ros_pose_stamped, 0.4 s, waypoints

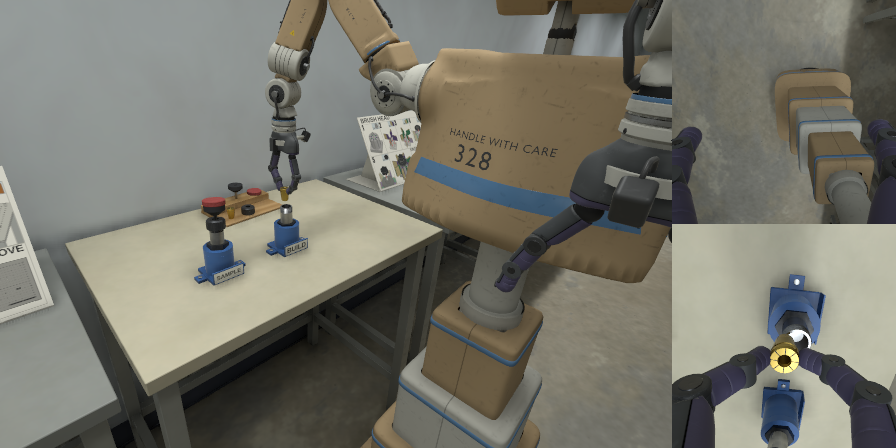R 133 -531 172, 0 -1 -100, -1 100 -1, 18, tips 0 -17 146, 0 18 146. L 368 179 309, 0 0 -100, 0 -100 0, 126, tips 0 75 146, 0 -74 147. Base. Camera 707 186 506, -66 -61 -43, -69 72 4
right_pose: {position: {x: 0.1327, y: -0.5315, z: 0.1720}, orientation: {x: -0.007, y: 1.000, z: -0.006, w: 0.002}}
right_gripper: {position: 0.0184}
right_thumb: {thumb_x: 0.0000, thumb_y: -0.0174, thumb_z: 0.1456}
right_index: {index_x: 0.0000, index_y: 0.0176, index_z: 0.1460}
left_pose: {position: {x: 0.3678, y: 0.1785, z: 0.3091}, orientation: {x: -1.000, y: 0.000, z: 0.002, w: 0.001}}
left_gripper: {position: 0.1261}
left_thumb: {thumb_x: 0.0000, thumb_y: 0.0745, thumb_z: 0.1460}
left_index: {index_x: 0.0000, index_y: -0.0740, index_z: 0.1466}
base: {forward: 0.0000, left: 0.0000, turn_left: 0.000}

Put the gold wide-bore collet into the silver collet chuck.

right_pose: {position: {x: 0.1380, y: -0.5169, z: 0.1714}, orientation: {x: -0.068, y: 0.998, z: 0.000, w: -0.002}}
right_gripper: {position: 0.0039}
right_thumb: {thumb_x: 0.0000, thumb_y: -0.0088, thumb_z: 0.1426}
right_index: {index_x: 0.0000, index_y: 0.0052, index_z: 0.1412}
left_pose: {position: {x: 0.3686, y: 0.1777, z: 0.3091}, orientation: {x: -1.000, y: 0.000, z: 0.001, w: 0.000}}
